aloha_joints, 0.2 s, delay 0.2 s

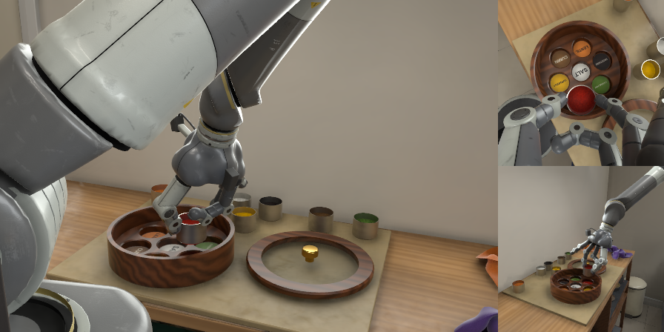R joints 71 47 68 124 -58 33 60, 561 -36 118, 30 28 -91, 74 -67 3, 46, tips 0 -35 176, 30 126 155, 0 34 178, -30 -25 119. Torso joints 754. Base. Camera -248 -234 498, 94 12 -33, 14 -99 3
[1.235, 0.812, 1.182, 2.166, -1.013, 0.580, 1.042, 0.30, 0.000, -0.035, 0.176, 0.030, 0.126, 0.155, 0.000, 0.034, 0.178, -0.030, -0.025, 0.119, 0.754, 0.000, 0.000, 0.000]

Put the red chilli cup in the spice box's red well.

[1.220, 0.820, 1.162, 2.161, -1.019, 0.571, 1.047, 0.21, 0.000, -0.026, 0.174, 0.030, 0.126, 0.156, 0.000, 0.019, 0.174, -0.030, -0.025, 0.119, 0.754, 0.000, 0.000, 0.000]
